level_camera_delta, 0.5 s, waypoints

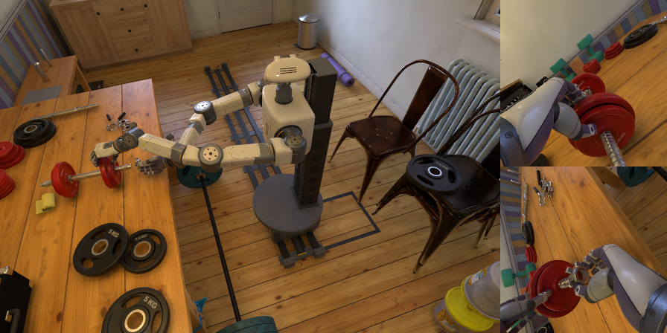R -563 954 899, -97 -2 -24, -17 75 63, 39, tips 15 26 124, 20 77 125, 3 84 125, -12 76 122, -28 78 109. L -689 887 868, -44 90 -1, 90 44 7, 41, tips 15 -13 124, 21 -70 125, 4 -67 125, -12 -66 122, -28 -67 109. Base. Camera 1806, -4 74 67, 100 6 0

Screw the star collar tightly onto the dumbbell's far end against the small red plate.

R487500491496500499485t502531488i499487497m502479495r500500500l500500500 L498497500500500501485t504456487i500518495m500510496r500505499l500500500 B500500500
